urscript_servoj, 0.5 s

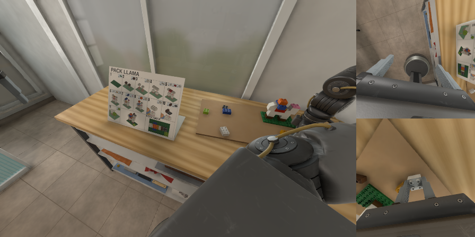R joints 52 136 -83 114 -60 16 67, 44 -680 44, 0 0 -100, -12 99 0, 31. L joints 135 -4 -146 51 -82 69 126, 608 169 303, 0 0 -100, 0 -100 0, 110. Torso joints 608. Base. Head -39 43. Camera 114 -53 489, 57 -46 -68, -63 -78 0
servoj([0.9047, 2.3742, -1.4502, 1.9912, -1.0466, 0.2720, 1.1671]) # right
rq_move(184) # right
servoj([2.3520, -0.0782, -2.5536, 0.8939, -1.4338, 1.2111, 2.2004]) # left
rq_move(0) # left
set_torso([0.608])
set_base([0.000, 0.000, 0.0000])
set_head([-0.6828, 0.7502])

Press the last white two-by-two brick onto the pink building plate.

servoj([0.6703, 2.3375, -1.2198, 1.6942, -1.1164, 0.5216, 0.8517]) # right
rq_move(255) # right
servoj([2.3523, -0.0764, -2.5514, 0.8951, -1.4346, 1.2091, 2.2003]) # left
set_head([-0.6798, 0.7498])
